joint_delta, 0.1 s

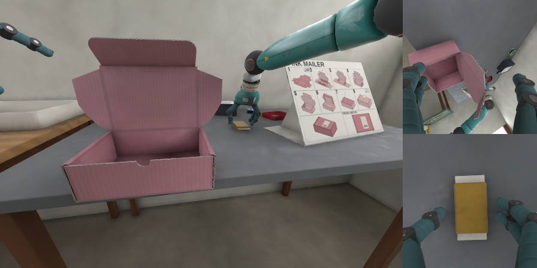R joints 96 57 -80 54 -98 59 -55, 725 -358 32, 37 -8 -93, -21 -98 0, 74, tips 0 -46 145, 12 46 147, -12 46 147. L joints 90 87 -58 101 -60 55 11, 565 214 223, 31 -62 -72, 86 -15 49, 126, tips 0 75 146, 12 -74 146, -12 -74 147. Torso joints 413. Base. Camera 189 -26 202, 90 -26 -36, -28 -96 0

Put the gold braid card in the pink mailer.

R494488501480500492491492t500505500i500495500m500495500 Lt500500500i500500500m500500499
